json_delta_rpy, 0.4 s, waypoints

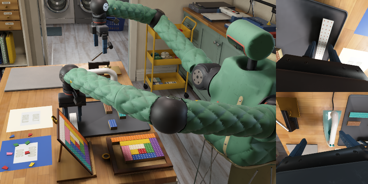R 527 -568 1135, 0 0 -100, 0 100 0, 110. L 767 -282 935, 0 0 -100, 97 -24 1, 42. Camera 1068 863 1669, -42 -78 -46, -89 46 3

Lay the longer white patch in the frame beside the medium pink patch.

{"right": {"position": {"x": 0.4, "y": 0.1, "z": 0.0}}, "left": {"position": {"x": 0.4, "y": 0.1, "z": -5.6}, "rotation": {"roll": -0.1, "pitch": 0.0, "yaw": 0.1}}}
